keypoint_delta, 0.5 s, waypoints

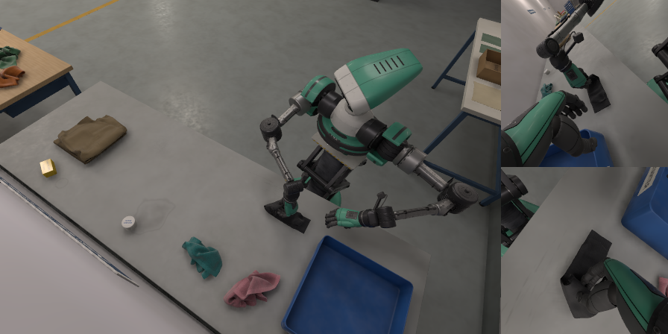R 202 1099 544, -46 81 37, 63 58 -51, 6, tips 16 38 124, 21 58 125, 4 59 124, -13 54 121, -27 56 109. L 414 988 413, -1 100 -1, 90 0 -43, 52, tips 15 -13 124, 21 -81 125, 4 -81 125, -13 -81 121, -27 -83 109. Base. Camera 1161, 4 82 57, 100 -5 0

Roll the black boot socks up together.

R532531490466475494458474506t500508498i500495498m500498499r500500500l500500500 L500500500496500502504500498t500500500i500500500m500499500r500501500l500500500 B500500500
